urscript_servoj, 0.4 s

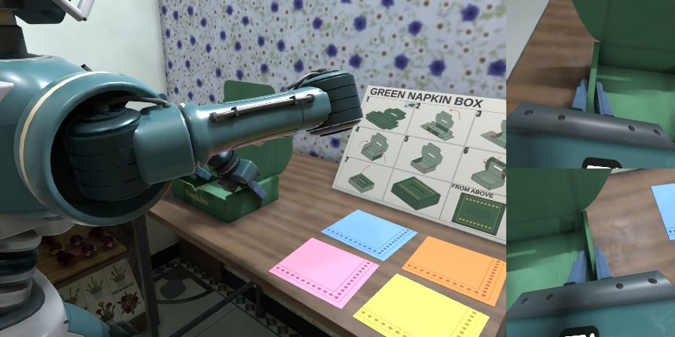R joints 97 23 -114 121 45 -84 106, 454 -78 41, 64 -10 -76, -2 -99 12, 17. L joints 79 40 -105 129 20 -88 92, 457 130 33, 76 6 -64, -4 -99 -14, 14. Torso joints 329. Base. Camera -129 -625 421, 67 64 -37, 69 -73 -1
servoj([1.6872, 0.4050, -1.9926, 2.1183, 0.7923, -1.4698, 1.8471]) # right
rq_move(215) # right
servoj([1.3706, 0.6937, -1.8245, 2.2539, 0.3446, -1.5375, 1.6140]) # left
rq_move(223) # left
set_torso([0.329])
set_base([0.000, 0.000, 0.0000])

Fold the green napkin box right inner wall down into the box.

servoj([1.6793, 0.3859, -1.9993, 2.0973, 0.8088, -1.4783, 1.8423]) # right
rq_move(233) # right
servoj([1.3507, 0.6826, -1.8537, 2.2364, 0.2863, -1.5419, 1.6295]) # left
rq_move(230) # left
set_torso([0.328])
